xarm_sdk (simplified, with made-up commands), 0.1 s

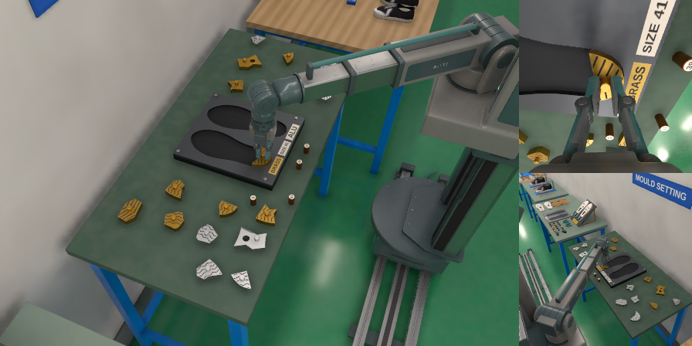R 572 454 911, 0 0 -100, -99 -16 0, 13. Base. Camera 223 1315 2009, 24 -57 -79, -92 -38 -1
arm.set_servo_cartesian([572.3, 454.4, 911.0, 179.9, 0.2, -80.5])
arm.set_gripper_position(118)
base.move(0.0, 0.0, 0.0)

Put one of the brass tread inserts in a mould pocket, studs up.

arm.set_servo_cartesian([572.2, 454.4, 907.9, 179.9, 0.2, -80.5])
arm.set_gripper_position(0)
